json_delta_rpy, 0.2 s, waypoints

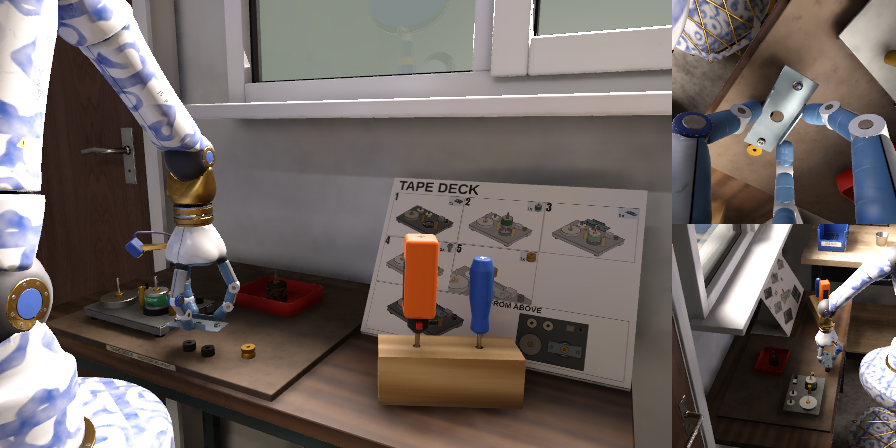R 341 176 72, 0 0 -100, 84 55 0, 42, tips 0 -32 147, 23 15 146, -24 15 146. Base. Camera 45 -561 377, 60 77 -20, 79 -62 -1

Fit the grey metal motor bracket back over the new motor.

{"arm": {"position": {"x": 0.3, "y": 6.4, "z": 37.8}, "rotation": {"roll": 0.0, "pitch": 0.0, "yaw": -0.5}, "grip": 0.20, "thumb": {"thumb_x": 0.0, "thumb_y": 4.9, "thumb_z": -1.9}, "index": {"index_x": -1.0, "index_y": -3.9, "index_z": -1.0}, "middle": {"middle_x": 1.0, "middle_y": -4.0, "middle_z": -1.0}}}
